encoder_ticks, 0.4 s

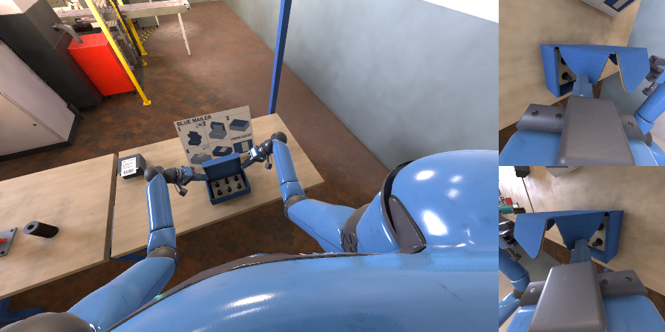R joints 10 21 76 46 -99 -10, 575 -142 157, 7 71 -70, 15 -70 -70, 0. L joints 2 16 85 45 -90 2, 565 72 157, 14 -70 -70, -7 -71 70, 0. Torso joints 767. Base. Head -17 56. Camera 98 -21 881, 53 -16 -83, -29 -96 0
2162,2292,2918,2571,926,1938,0,2065,2228,3011,2556,1021,2073,0,767,0,0,2048,1853,2686

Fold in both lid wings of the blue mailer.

2183,2303,2904,2573,914,1921,0,2089,2229,3011,2562,1002,2057,0,767,0,0,2048,1855,2686
